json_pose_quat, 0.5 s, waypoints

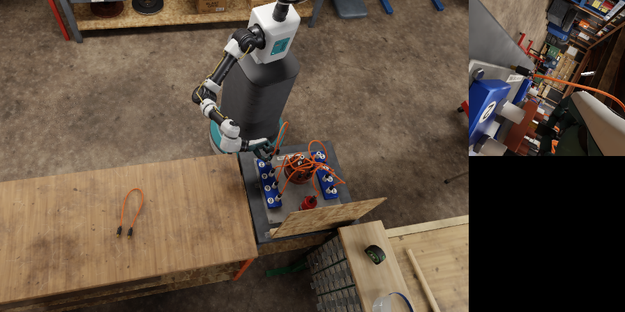R 575 -283 969, 88 41 -23, -42 91 0, 2, tips 18 35 106, 18 60 107, 6 45 63, -10 43 56, -22 42 51. Base. Camera 1075 -887 2387, -36 28 -89, 44 89 10
{"arm": {"position": [0.575, -0.283, 0.969], "rotation": [0.605, -0.171, 0.767, 0.132], "gripper": 0.002, "thumb": [0.018, 0.035, 0.106], "index": [0.018, 0.060, 0.107], "middle": [0.006, 0.045, 0.063], "ring": [-0.010, 0.043, 0.056], "little": [-0.022, 0.042, 0.051]}, "base": [0.000, 0.000, 0.000]}

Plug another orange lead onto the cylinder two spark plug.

{"arm": {"position": [0.573, -0.282, 0.955], "rotation": [0.600, -0.167, 0.772, 0.131], "gripper": 0.000, "thumb": [0.021, 0.061, 0.090], "index": [0.027, 0.029, 0.077]}}
